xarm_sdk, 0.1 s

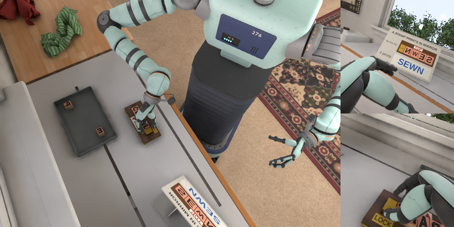R 470 -165 832, 26 38 -89, 86 -50 4, 19, tips 11 17 104, 13 61 105, 5 37 62. L 328 273 882, 33 -87 -36, -94 -33 -9, 81, tips 13 10 103, 18 -89 104, 3 -89 105. Base. Camera 731 44 1673, -39 -18 -90, -49 87 4
right.set_servo_cartesian([470.2, -165.2, 832.1, 177.6, -27.6, 60.9])
right.set_gripper_position(199)
right.move_thumb(11.4, 17.2, 104.4)
right.move_index(13.0, 60.7, 105.4)
right.move_middle(5.3, 36.7, 62.2)
left.set_servo_cartesian([328.3, 273.1, 882.5, -166.5, -68.4, -83.5])
left.set_gripper_position(850)
left.move_thumb(12.7, 10.3, 103.3)
left.move_index(17.8, -89.0, 104.3)
left.move_middle(3.4, -89.5, 105.3)
base.move(0.0, 0.0, 0.0)

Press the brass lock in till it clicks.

right.set_servo_cartesian([470.6, -165.2, 831.7, 177.6, -27.6, 60.8])
right.set_gripper_position(214)
right.move_thumb(12.0, 16.0, 104.2)
right.move_index(13.0, 62.2, 105.3)
right.move_middle(5.3, 36.5, 62.6)
left.set_servo_cartesian([328.8, 273.0, 882.1, -166.5, -68.4, -83.5])
base.move(0.0, 0.1, 0.0)
